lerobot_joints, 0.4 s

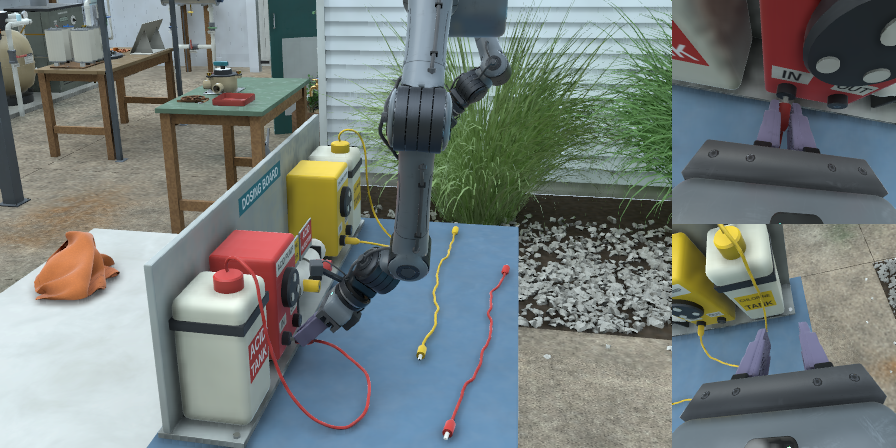R joints -18 83 -94 115 71 -14 -119, 127 -445 277, 71 -3 -70, -4 -100 0, 40. L joints -1 53 -85 80 44 -17 -111, 264 369 87, 70 -1 -71, -2 -100 0, 15. Torso joints 785. Base. Camera -60 1636 810, 19 -92 -35, -98 -19 -2
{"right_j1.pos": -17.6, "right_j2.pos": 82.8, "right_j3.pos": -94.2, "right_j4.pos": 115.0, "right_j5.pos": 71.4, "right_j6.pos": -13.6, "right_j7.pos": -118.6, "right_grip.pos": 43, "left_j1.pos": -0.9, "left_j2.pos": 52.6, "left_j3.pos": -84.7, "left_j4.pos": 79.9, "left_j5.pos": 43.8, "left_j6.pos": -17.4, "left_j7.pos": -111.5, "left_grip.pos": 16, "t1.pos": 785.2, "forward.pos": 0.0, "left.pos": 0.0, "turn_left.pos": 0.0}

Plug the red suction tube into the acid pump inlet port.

{"right_j1.pos": -17.3, "right_j2.pos": 82.9, "right_j3.pos": -94.1, "right_j4.pos": 115.1, "right_j5.pos": 71.1, "right_j6.pos": -13.7, "right_j7.pos": -118.5, "right_grip.pos": 43, "left_j1.pos": 0.4, "left_j2.pos": 51.3, "left_j3.pos": -83.8, "left_j4.pos": 78.0, "left_j5.pos": 44.0, "left_j6.pos": -16.3, "left_j7.pos": -111.6, "left_grip.pos": 0, "t1.pos": 785.2, "forward.pos": 0.1, "left.pos": 0.0, "turn_left.pos": 0.0}
